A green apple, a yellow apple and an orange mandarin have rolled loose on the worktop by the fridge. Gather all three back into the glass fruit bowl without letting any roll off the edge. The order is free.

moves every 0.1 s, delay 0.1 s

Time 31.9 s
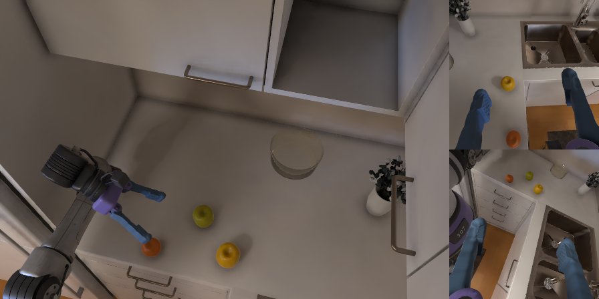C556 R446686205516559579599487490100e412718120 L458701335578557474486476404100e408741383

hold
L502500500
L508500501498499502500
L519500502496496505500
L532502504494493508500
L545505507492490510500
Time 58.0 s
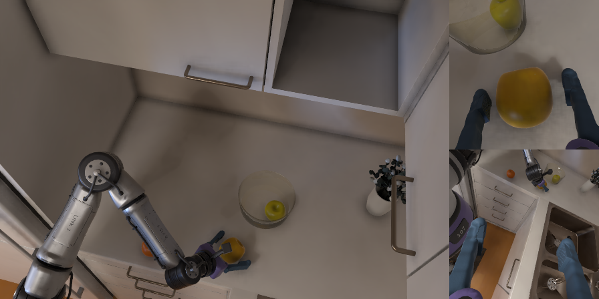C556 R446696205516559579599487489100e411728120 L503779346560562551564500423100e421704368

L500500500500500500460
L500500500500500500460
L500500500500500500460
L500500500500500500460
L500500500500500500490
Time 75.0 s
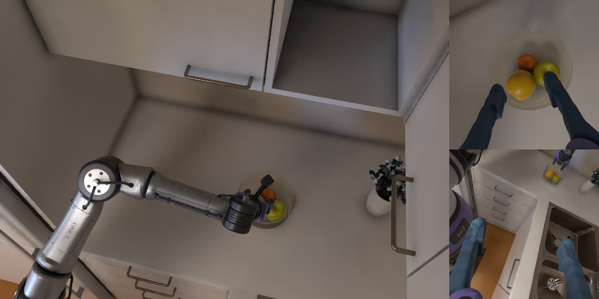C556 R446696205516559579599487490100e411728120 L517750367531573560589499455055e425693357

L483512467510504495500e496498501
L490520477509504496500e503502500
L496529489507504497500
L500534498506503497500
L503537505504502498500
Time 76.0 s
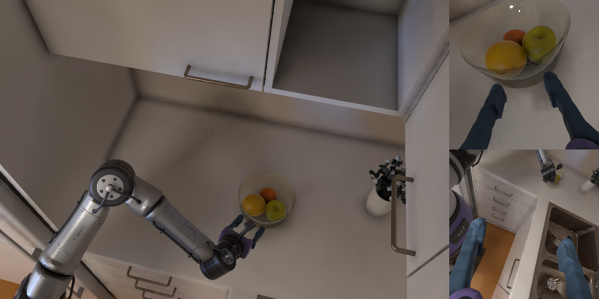C556 R446696205516559579599487489100e411728120 L516773364543557570585500448055e431700358

L509500516
L509500517
L510500519
L512500521
L513500522
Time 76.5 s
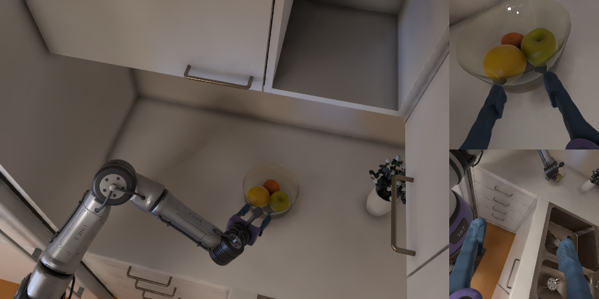C556 R446696205516559579599487489100e411728120 L522773374543557570585500447055e432703359

L513500522
L513499522
L513499522
L513499522
L513500523
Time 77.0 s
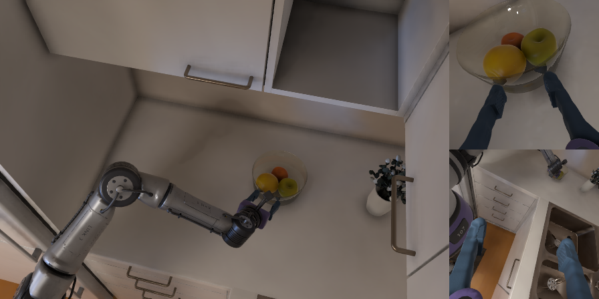C556 R446696205516559579599487489100e411728120 L529773386543558570585500447055e434706360

L512500523
L512500522
L513500522
L513500522
L512500521e510507494
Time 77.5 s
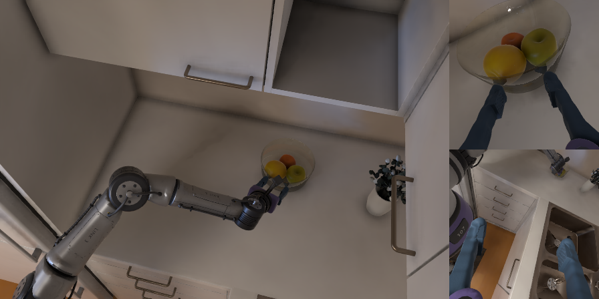C556 R446696205516559579599487489100e411728120 L537773398543558570585500448055e438711359

L511500519e510506494
L509500516
L508500513
L506500510
L505500507
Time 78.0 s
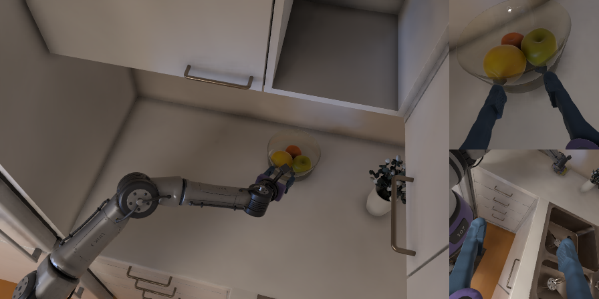C556 R446696205516559579599487489100e411728120 L542773406543557570585500447055e443715357

L503500505
hold
hold
L500500501
hold
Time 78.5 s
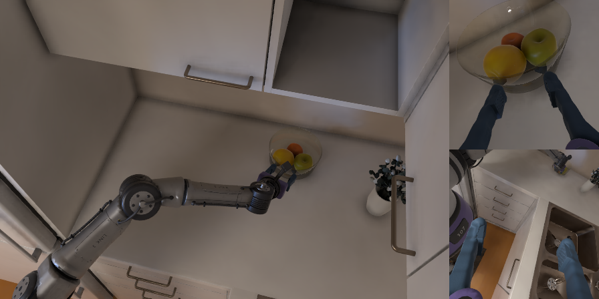C556 R446696205516559579599487489100e411728120 L542773407543557570585500447055e443716356

hold
L496499495
L493499488500500500520
L490496483
L489493481500500500540
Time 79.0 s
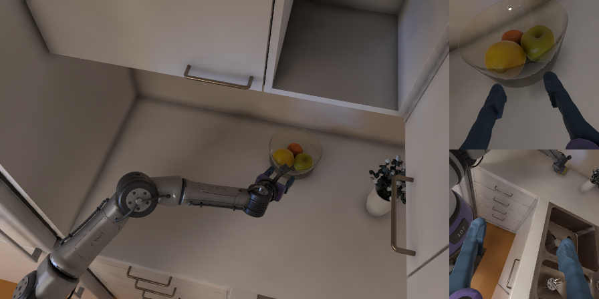C556 R446696205516559579599487490100e411728120 L540772403543557570585500447057e441712358

L490488482
L492483485500500501523
L493478487
L493475488
L493471488
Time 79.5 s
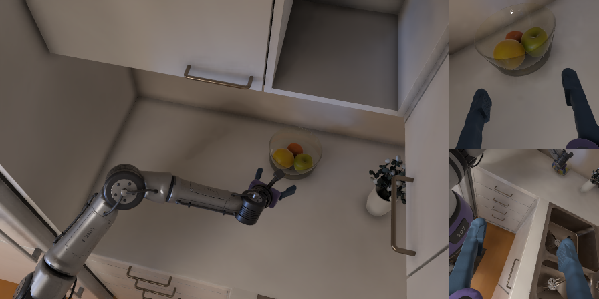C556 R446696205516559579599487490100e411728120 L535762395543557570585500447100e434705359

L493469488
L495475490
L496483494
L498492497
hold
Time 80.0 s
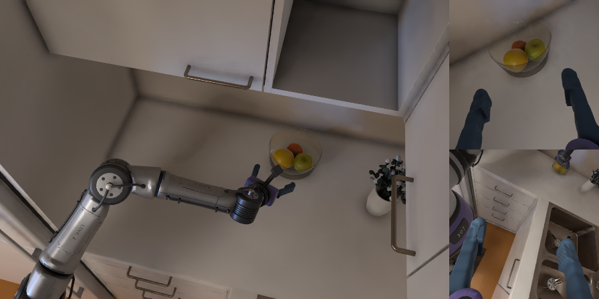C556 R446696205516559579599487490100e411728120 L532750390543557570585500447100e430700359

hold
hold
hold
hold
hold
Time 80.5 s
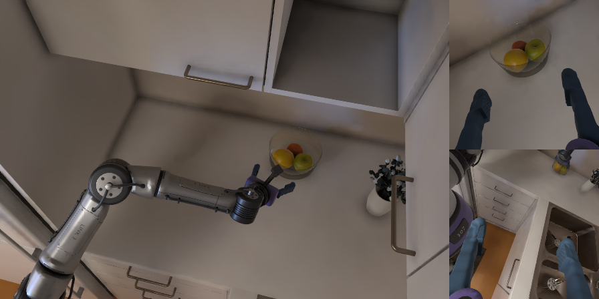C556 R446696205516559579599487489100e411728120 L532750390543557570585500447100e430700358

hold
hold
hold
hold
hold
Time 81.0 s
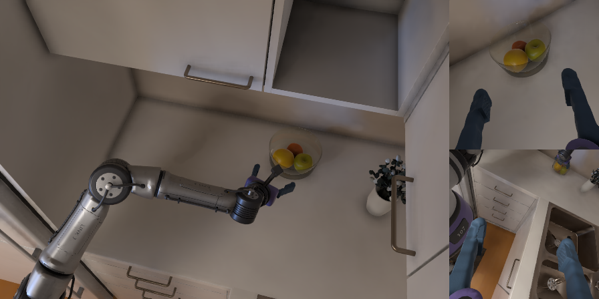C556 R446696205516559579599487489100e411728120 L532750390543557570585500447100e430700358

hold
hold
hold
hold
hold
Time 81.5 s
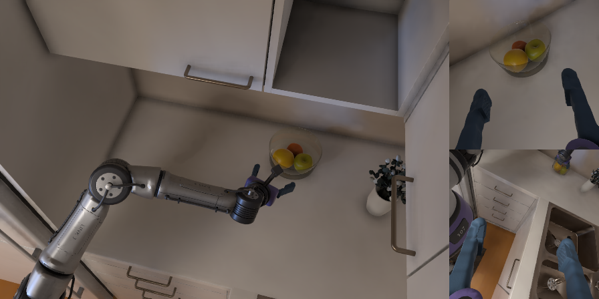C556 R446696205516559579599487489100e411728120 L532750390543557570585500447100e430700358

done
